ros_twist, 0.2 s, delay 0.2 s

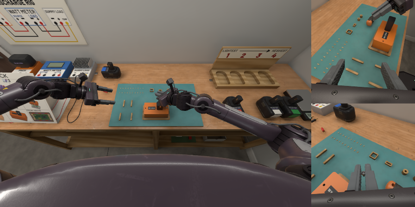R 520 -14 1000, 63 53 -57, 65 -76 0, 7. L 472 233 1041, 27 -74 -61, -94 -34 0, 73. Base. Head 0 58. Camera 124 1 1529, 53 0 -85, 0 -100 0

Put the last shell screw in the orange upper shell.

right_twist: {linear: {x: -0.127, y: 0.132, z: -0.010}, angular: {x: 0.02, y: -0.01, z: -0.32}}
right_gripper: {position: 0.005}
left_twist: {linear: {x: -0.001, y: 0.002, z: 0.000}, angular: {x: 0.00, y: 0.00, z: 0.00}}
left_gripper: {position: 0.073}
cmd_vel: {linear: {x: 0.000, y: 0.000}, angular: {z: 0.00}}
head: {pan: 0.00, tilt: 0.00}
